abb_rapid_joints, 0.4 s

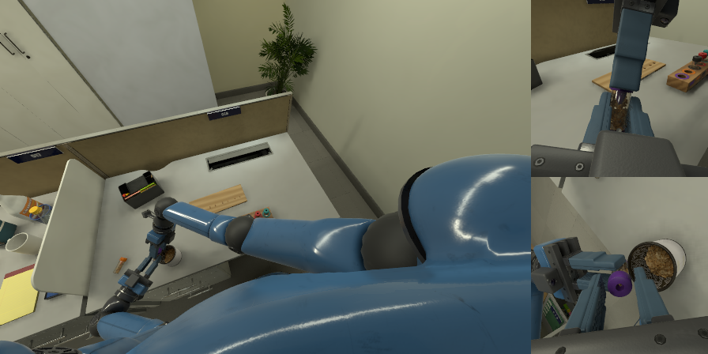R joints -48 41 39 36 -72 168, 402 323 155, -30 51 -81, 68 -48 -55, 36. L joints 63 -1 69 78 -101 -126, 387 344 130, 73 -67 -11, -68 -71 -20, 22. Torso joints 758. Base. Camera 98 -23 922, 53 -19 -83, -33 -94 0
T_ROB_R: MoveAbsJ [-47.6,41.4,38.9,36.5,-71.8,168.1], vmax, fine, tool0;
T_ROB_R: g_MoveTo 35.6;
T_ROB_L: MoveAbsJ [62.7,-0.8,68.6,78.3,-101.4,-126.0], vmax, fine, tool0;
T_ROB_L: g_MoveTo 21.5;
Set_torso [758.2];
Set_base [0.0,0.0,0.0];

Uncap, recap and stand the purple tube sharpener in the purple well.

T_ROB_R: MoveAbsJ [-47.6,41.2,39.4,36.4,-71.9,168.2], vmax, fine, tool0;
T_ROB_R: g_MoveTo 19.6;
T_ROB_L: g_MoveTo 13.6;
Set_base [0.0,-0.1,0.0];
